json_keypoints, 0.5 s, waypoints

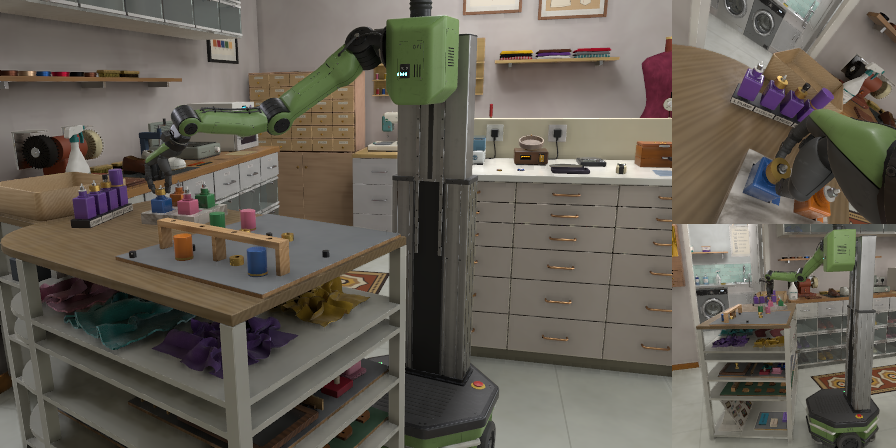R 505 -623 978, 0 0 -100, 0 -100 0, 11, tips 7 28 124, 22 63 125, 7 44 70, -10 42 62. Base. Camera 1714 593 1260, -86 -46 -24, -47 89 -2
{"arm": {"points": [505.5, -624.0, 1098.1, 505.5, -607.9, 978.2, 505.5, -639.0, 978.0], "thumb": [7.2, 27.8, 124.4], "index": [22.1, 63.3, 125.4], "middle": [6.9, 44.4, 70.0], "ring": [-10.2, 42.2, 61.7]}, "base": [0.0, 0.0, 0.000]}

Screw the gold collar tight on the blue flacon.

{"arm": {"points": [505.6, -623.2, 1097.9, 505.5, -604.8, 978.0, 505.5, -640.6, 977.8], "thumb": [14.6, 23.1, 124.5], "index": [14.6, 69.1, 125.5], "middle": [6.9, 44.3, 70.0], "ring": [-10.2, 42.2, 61.0]}}
